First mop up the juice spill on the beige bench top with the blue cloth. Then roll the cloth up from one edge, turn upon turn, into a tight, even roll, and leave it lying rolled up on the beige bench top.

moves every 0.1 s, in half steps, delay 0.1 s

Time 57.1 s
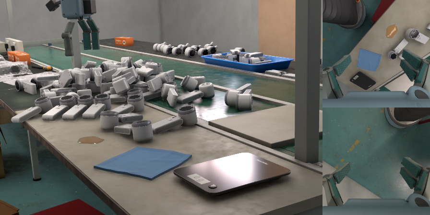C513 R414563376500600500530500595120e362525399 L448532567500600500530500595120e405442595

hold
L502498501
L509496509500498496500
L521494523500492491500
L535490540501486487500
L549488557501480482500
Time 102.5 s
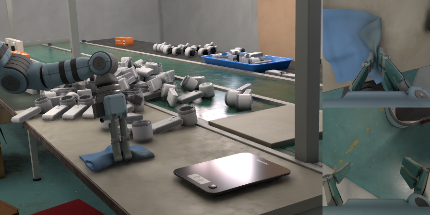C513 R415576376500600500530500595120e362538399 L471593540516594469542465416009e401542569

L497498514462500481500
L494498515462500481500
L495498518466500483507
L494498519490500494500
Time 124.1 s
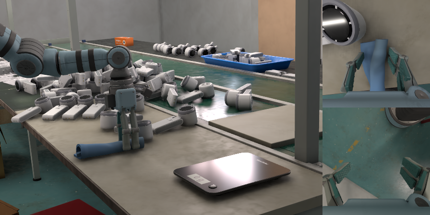C513 R415576376500600500530500595120e362538399 L473595569501600494539494408065e413533568

L495500513491492495478
L497498514484488491500
L498498515479486488491
L497498519475486488500
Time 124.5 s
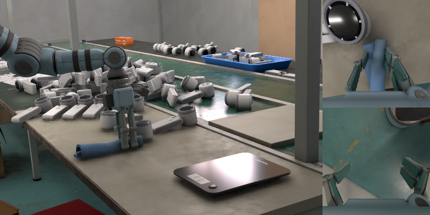C513 R414576376500600500530500595120e362538399 L472594571507599486545484412035e408533575

L495498518469486485492
L494498519469484483500
L493496517468484480495
L494498515469488481500
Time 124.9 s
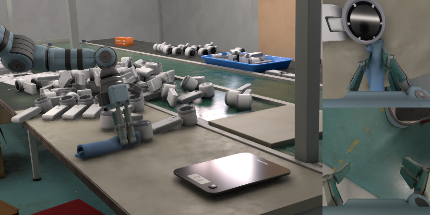C513 R414576376500600500530500595120e362538399 L471594575523591465551458424022e400531586

L493498512469490481497
L493500512474492481500
L493500512479492484505
L491498511497496498500
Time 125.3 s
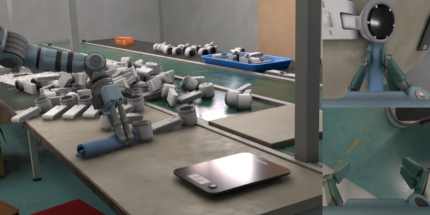C513 R414576376500600500530500595120e362538399 L470594577535581453549441435025e394529592

L490496515517500511510
L489496517528502520500
L488496518531504522510
L490486515530506524500
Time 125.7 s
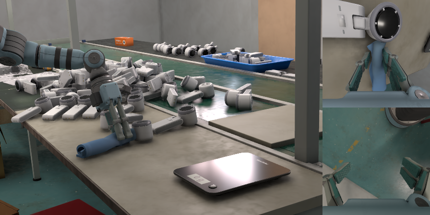C513 R414576376500600500530500595120e362538399 L468593580525591466553458426041e395528592

L493472512530508521512
L498454508530512521500
L499448506529514518500
L499462502518508512500
